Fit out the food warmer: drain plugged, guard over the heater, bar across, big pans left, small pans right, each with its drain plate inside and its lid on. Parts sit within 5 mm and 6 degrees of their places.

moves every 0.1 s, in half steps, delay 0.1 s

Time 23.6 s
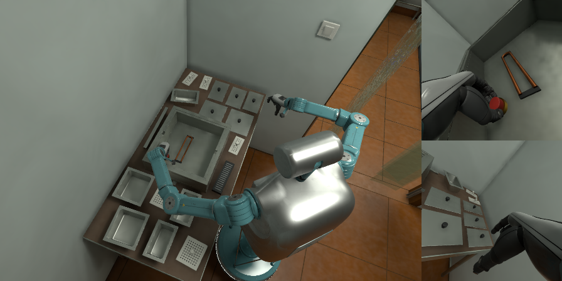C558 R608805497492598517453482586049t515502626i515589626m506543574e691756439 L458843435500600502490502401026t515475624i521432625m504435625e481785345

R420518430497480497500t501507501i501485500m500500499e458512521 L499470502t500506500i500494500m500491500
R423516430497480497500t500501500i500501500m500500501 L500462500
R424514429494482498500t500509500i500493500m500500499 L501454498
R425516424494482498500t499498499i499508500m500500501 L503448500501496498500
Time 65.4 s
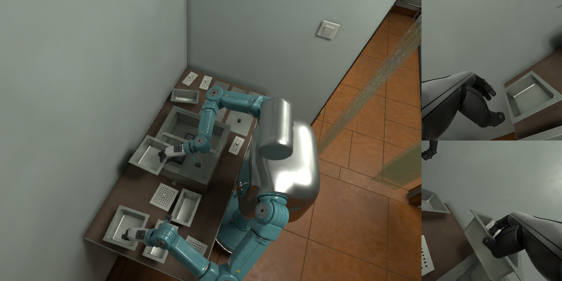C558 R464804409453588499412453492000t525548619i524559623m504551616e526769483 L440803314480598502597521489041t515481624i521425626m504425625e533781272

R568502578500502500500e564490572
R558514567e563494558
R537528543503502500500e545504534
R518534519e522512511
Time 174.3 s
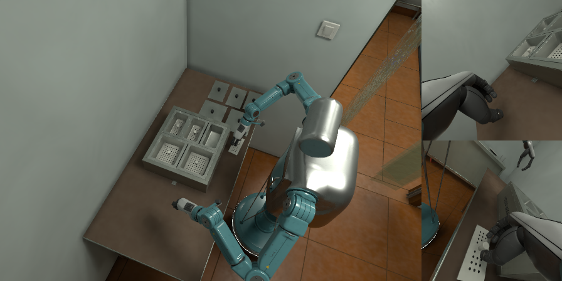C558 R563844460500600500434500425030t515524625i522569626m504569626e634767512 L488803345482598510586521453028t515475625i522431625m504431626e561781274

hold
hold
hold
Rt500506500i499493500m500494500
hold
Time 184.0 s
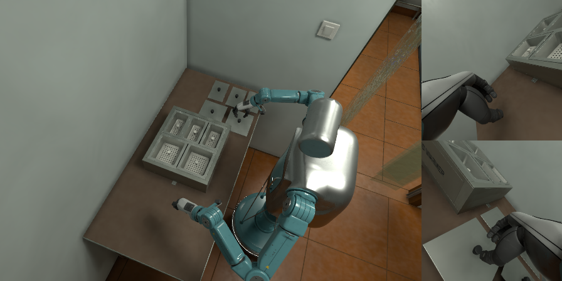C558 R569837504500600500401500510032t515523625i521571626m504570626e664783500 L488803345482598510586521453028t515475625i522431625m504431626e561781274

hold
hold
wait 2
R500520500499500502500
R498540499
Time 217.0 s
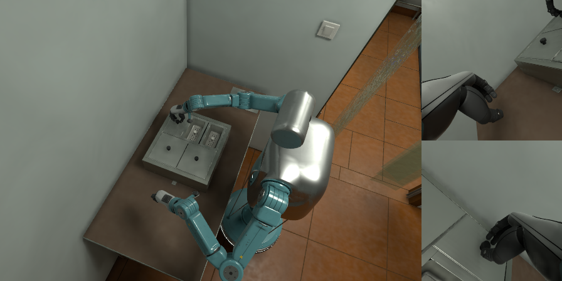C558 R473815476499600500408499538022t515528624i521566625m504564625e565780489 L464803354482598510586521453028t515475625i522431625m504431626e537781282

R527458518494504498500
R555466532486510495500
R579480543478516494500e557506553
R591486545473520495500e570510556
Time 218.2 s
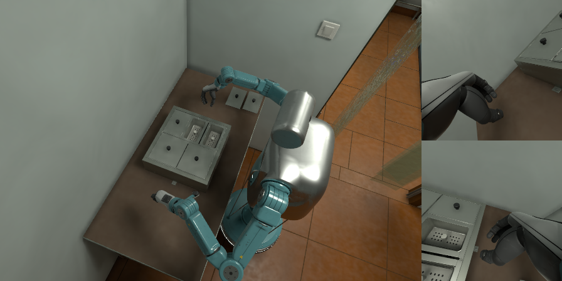C558 R518801499502591459425528559030t515525624i521569625m504570625e603780513 L464803354482598510586521453028t515475625i522431625m504431626e537781282

R583514569500498500500
R577520570507494501500
R572524573513490501500
R567528575519486503500
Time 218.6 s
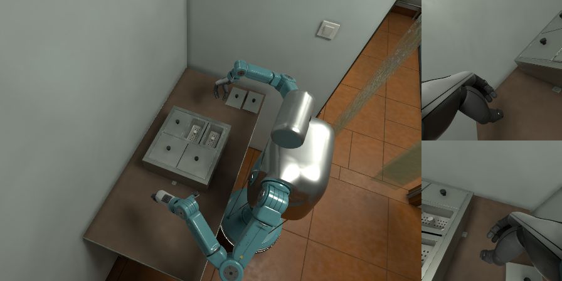C558 R536804514502591458424529558030t515525624i521569625m504570625e624774518 L464803354482598510586521453028t515475625i522431625m504431626e537781282

R563532576522482506500
R561536577526480507500
R558538577527480505500
R556542576529478504500
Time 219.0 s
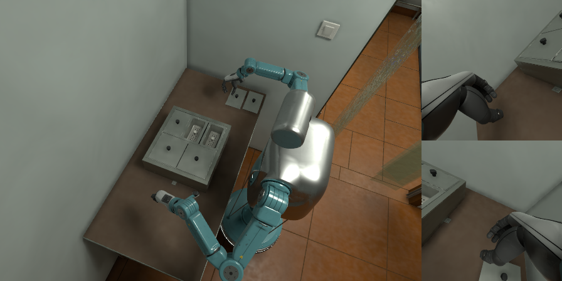C558 R549811530502596472416517552030t515525624i521569625m504570625e639768516 L464803354482598510586521453028t515475625i522431625m504431626e537781282

R555548574529478504500
R553558570526480504500
R548566561522484506500
R537574543516490503500
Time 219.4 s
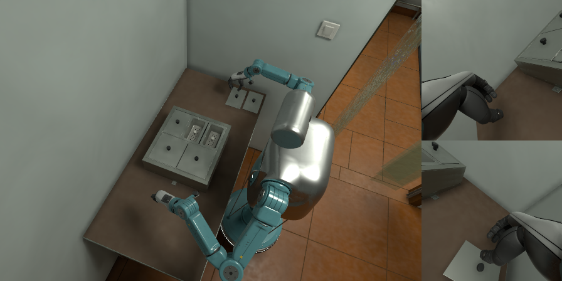C558 R561821547501600492409505541030t515525624i521569625m504570625e647774511 L464803354482598510586521453028t515475625i522431625m504431626e537781282

R526576528510494501500
R514564515
R505548507
R502526501
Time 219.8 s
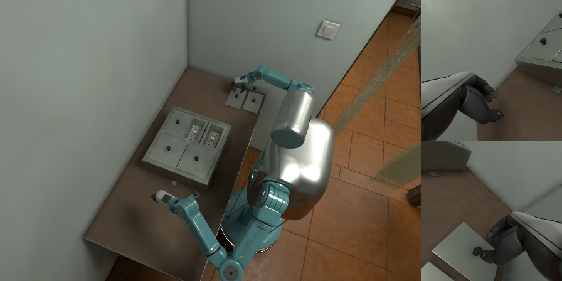C558 R567836554500600499407500536030t515525624i521569625m504570625e648780507 L464803354482598510586521453028t515475625i522431625m504431626e537781282

hold
hold
R500520500t500499500i500501500m500501500
R502538501502500501500
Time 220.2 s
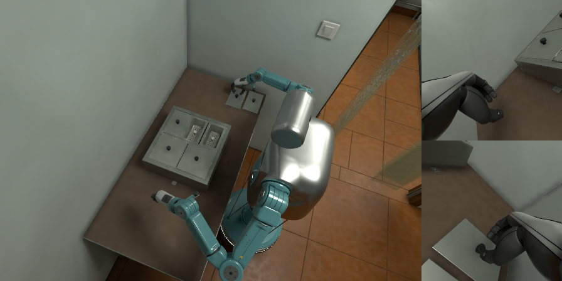C558 R567839554500600500407500536030t515525624i521569625m504570625e648781506 L464803354482598510586521453028t515475625i522431625m504431626e537781282

R502540501
R500530500
R498516499
hold
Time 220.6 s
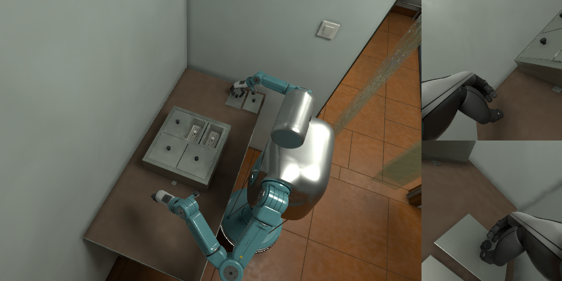C558 R567847555499600500407499536031t515524624i522570625m504571625e646784505 L464803354482598510586521453028t515475625i522431625m504431626e537781282

hold
hold
Rt500505500i500495500m500495500
hold
Ri500495500m500494500
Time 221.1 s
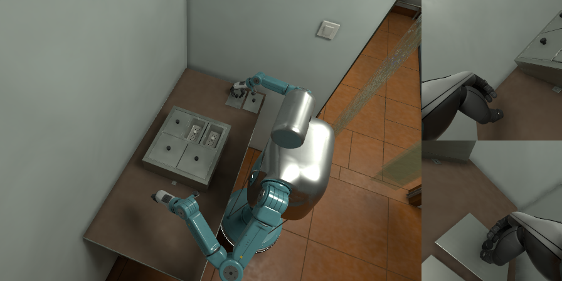C558 R567847554500600500407499536027t515526624i521568625m504568626e646785505 L464803354482598510586521453028t515475625i522431625m504431626e537781282

Rt500504500i500495500m500494500
Ri500495500m500494500
Rt500503500i500495500m500494500
Rt500498500i500499500m500494500
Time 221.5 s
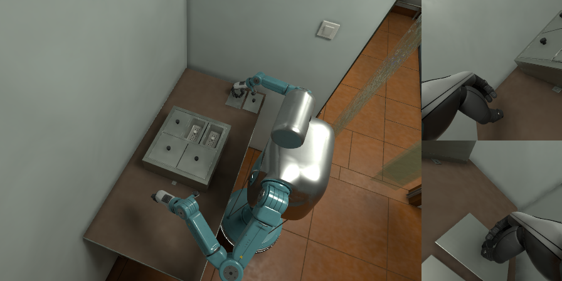C558 R567847554499600500407499536017t515530624i522562626m504561626e646785505 L464803354482598510586521453028t515475625i522431625m504431626e537781282

Rt500503499i499497499m500499499
Rt501510497i499494498m500498498
Rt501513497i499493498
R500488500
R498464499i500493498m501497499
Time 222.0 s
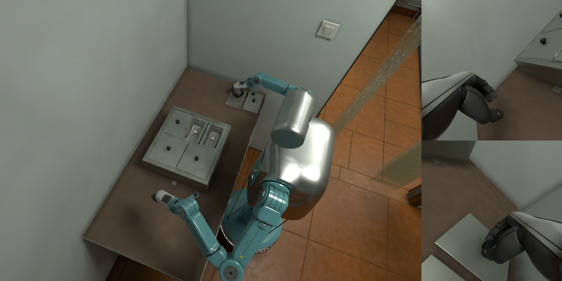C558 R567847554500600500407499536015t516530624i521561625m504559625e646785505 L464803354482598510586521453028t515475625i522431625m504431626e537781282

R492436493i500492497
R482416484i500491497
R470412471t501512496i499491497m500495498
R456420456t501514496i499490497
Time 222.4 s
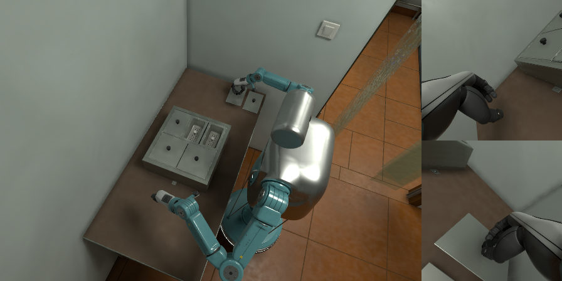C558 R565836553499600501407499536014t515531624i522561625m504560625e648780506 L464803354482598510586521453028t515475625i522431625m504431626e537781282

R442436442t501515496
R433452434
R429466430
R426474427t501514495
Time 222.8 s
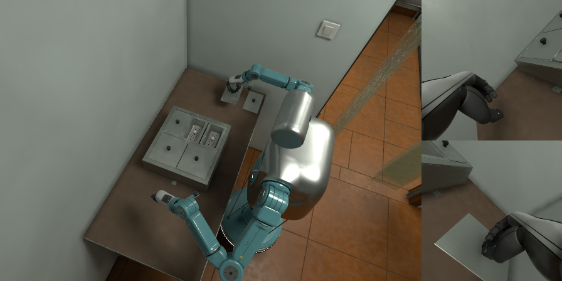C558 R554822541500600501407500536014t515531624i522561626m504559625e645777510 L464803354482598510586521453028t515475625i522431625m504431626e537781282

R425478424
R428478421
R431478421
R432478420
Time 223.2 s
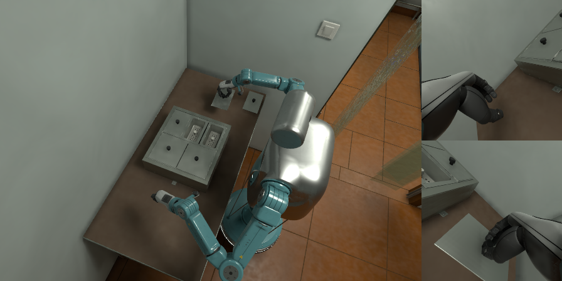C558 R539817525500600501407500536014t515531624i522561626m504559625e633778514 L464803354482598510586520453028t515475625i522431625m504431626e537781282

R433478418497498500500
R435478417
R437478414
R440478413
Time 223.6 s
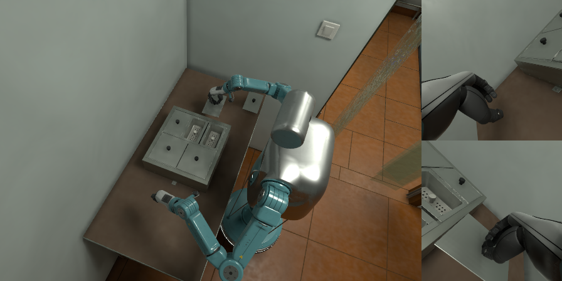C558 R525812508500600500407500536014t515531624i522561626m504559625e616786511 L464803354482598510586520453028t515475625i522431625m504431626e537781282

R442478412
R444480412
R446480410
R446480410
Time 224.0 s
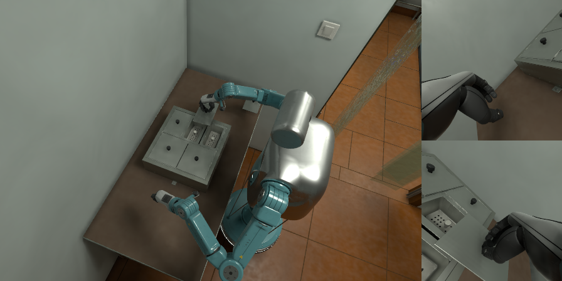C558 R512808489500600500406500535014t515531624i522561626m504559625e597791504 L464803354482598510586521453028t515475625i522431625m504431626e537781282

R447486414
R452498421
R465514440
R481530467
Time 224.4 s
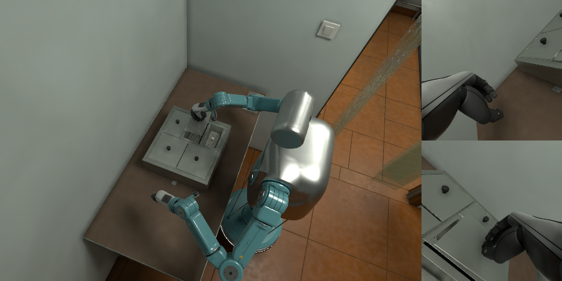C558 R501806471500600500406500535014t515531624i522561626m504559625e580792494 L464803354482598510586521453028t515475625i522431625m504431626e537781282

R494528489
R498514499
R500504500
hold
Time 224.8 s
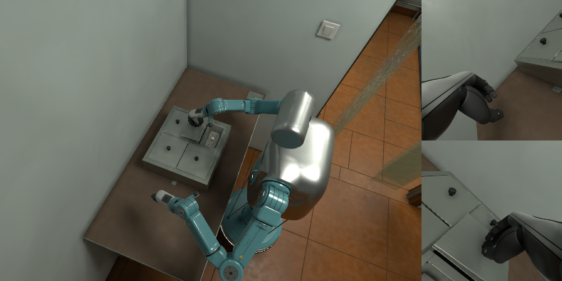C558 R498810467500600500406500535014t515531624i522561626m504559625e579794490 L464803354482598510586521453028t515475625i522431625m504431626e537781282

hold
hold
R500510503506502505500
R500522503509506511500
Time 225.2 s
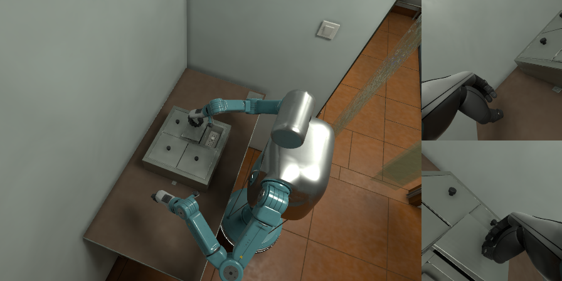C558 R498811467499600500407499535014t515531624i522561626m504559625e579794490 L464803354482598510586521453028t515475625i522431625m504431626e537781282

R500524503506506511500
R500520500506504508500
R500516500
R500514497
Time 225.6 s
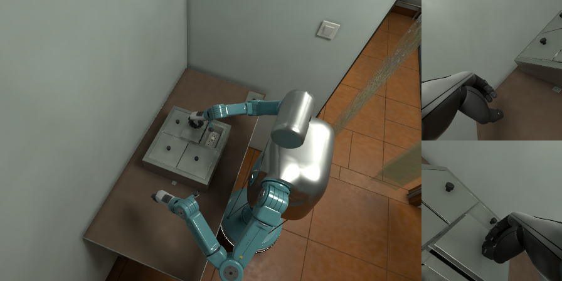C558 R498816468493600506408491538014t515531624i522561626m504559625e583797490 L464803354482598510586521453028t515475625i522431625m504431626e537781282

R503508497
R504502493
R504502493
R502502494498500499500t502514496i499489496
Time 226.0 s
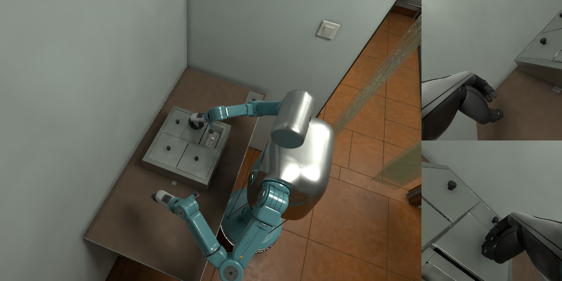C558 R499817467493600506408491538013t515532624i522561626m504559625e584798489 L464803354482598510586521453028t515475625i522431625m504431626e537781282

R498502499495500496500
R497502503492500493500
R498502506492500493500
R499504504494500495500
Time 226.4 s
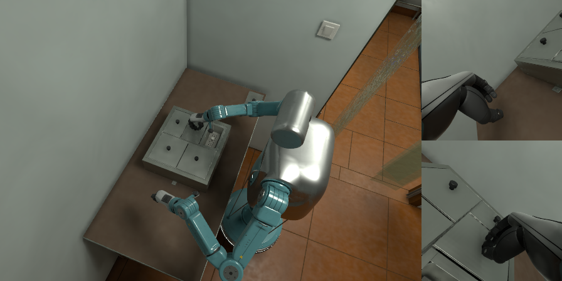C558 R499818467496600502408496539014t515531624i521561625m504559625e583798489 L464803354482598510586521453028t515475625i522431625m504431626e537781282

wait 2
Rt502511497i499492497m500497498
R500500500t501504499i500497499m500499499
Rt500499500i500501500m500501500
R500496500t500499500i500501500m500501500
R500490500t500498500i500502500m500502500
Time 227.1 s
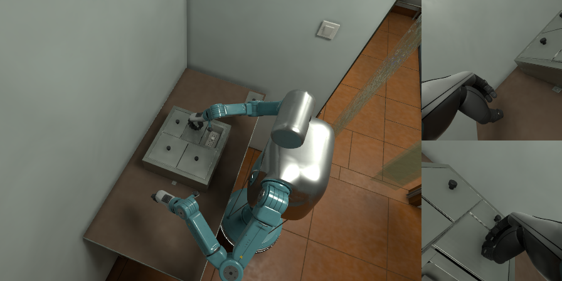C558 R499818467498600500408498539016t515530624i522562626m504560625e583798489 L464803354482598510586521453028t515475625i522431625m504431626e537781282

R500482500t500498500i500502500m500503500
R500474500t500494500i500506500m500507500
R502468504t500495500i500506500m500507500
R507464514t500497500
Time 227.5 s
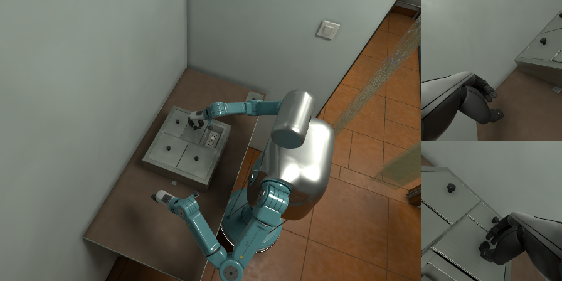C558 R499814467498600500408498539025t515526624i522566626m504566625e581797489 L464803354482598510586521453028t515475625i522431625m504431626e537781282

R518466529498498499500
R534484556497496497500
R549506580495494496500
R557518592495492496500
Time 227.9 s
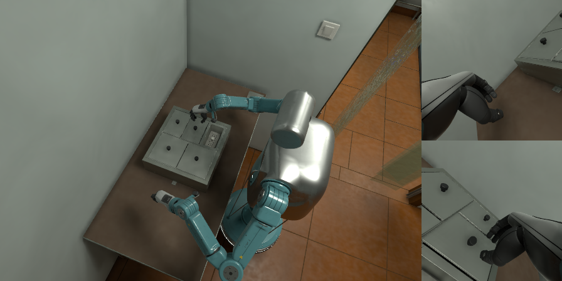C558 R504809475499600499407499537030t515524624i522569626m504569625e584794494 L464803354482598510586521453028t515475625i522431625m504431626e537781282

R558520595494492495500e588480558
R558520595494494495500
R559520594494494495500
R563520592495492496500
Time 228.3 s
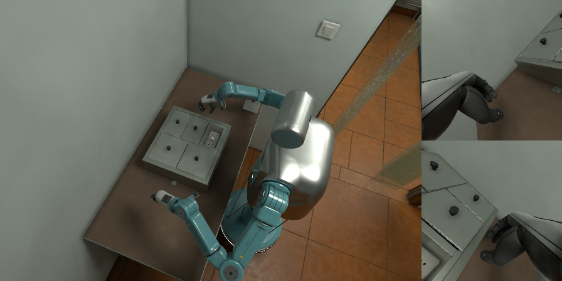C558 R516813495502600495405504532030t515524624i522569626m504569625e602791506 L464803354482598510586521453028t515475625i522431625m504431626e537781282

R566520589497492497500
R571520583497494497500
R576522580497494497500
R583522575498494499500
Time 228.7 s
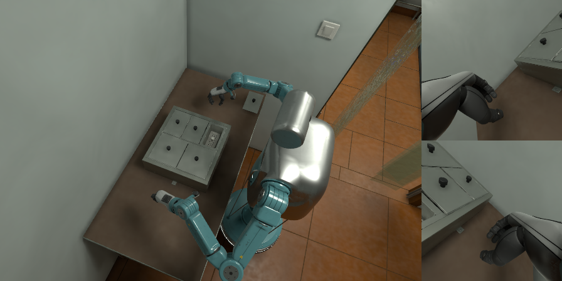C558 R531817514505600492404507526030t515524624i522569626m504569625e621784513 L464803354482598510586521453028t515475625i522431625m504431626e537781282

R586522569500492500500
R589520562503492500500e583460496
R593520555503492500500e578482481
R598522549503494500500e576504465
